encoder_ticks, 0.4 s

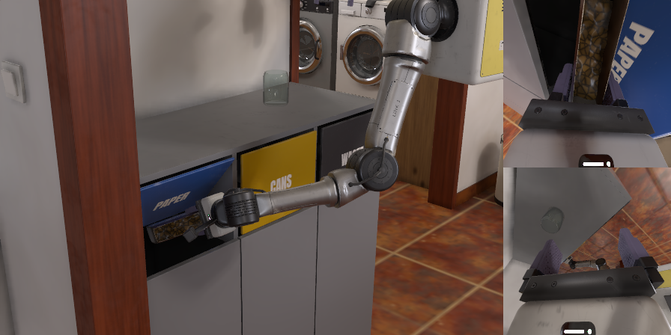R joints 114 7 -98 80 -63 84 -77, 515 65 1200, -2 11 -99, -53 -84 -8, 94. L joints -11 21 69 69 -99 62 9, 232 733 751, 88 15 -44, 44 7 90, 45. Torso joints 358. Base. Camera -1074 1475 1444, 77 -53 -35, -57 -82 -1
3342,2132,928,2960,1335,3003,1170,94,1919,2293,2834,2832,920,2755,2151,45,358,0,0,2048

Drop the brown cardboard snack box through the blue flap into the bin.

3342,2132,929,2960,1336,3003,1170,94,2018,2336,2788,2710,900,2709,2101,43,359,0,0,2048
